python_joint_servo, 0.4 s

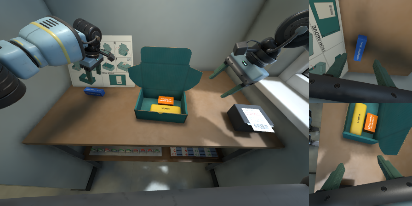R joints 143 63 -100 108 -70 73 -64, 515 -265 200, 19 36 -91, 92 25 29, 79. L joints 129 21 -99 49 -98 96 -78, 691 295 141, 6 31 -95, -97 23 1, 63. Torso joints 357. Base. Head -2 49. Camera 209 -3 455, 66 -3 -75, -4 -100 0
right.servo_j([2.492, 1.094, -1.748, 1.882, -1.223, 1.280, -1.112])
right.gripper.move(0.079)
left.servo_j([2.247, 0.368, -1.724, 0.848, -1.714, 1.667, -1.355])
left.gripper.move(0.063)
torso.move(0.357)
base.move(0.000, 0.000, 0.000)
head.move(-0.039, 0.849)

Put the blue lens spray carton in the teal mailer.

right.servo_j([2.451, 0.954, -1.700, 1.422, -0.940, 1.414, -0.944])
right.gripper.move(0.073)
left.servo_j([2.247, 0.370, -1.723, 0.851, -1.713, 1.668, -1.353])
head.move(-0.038, 0.849)
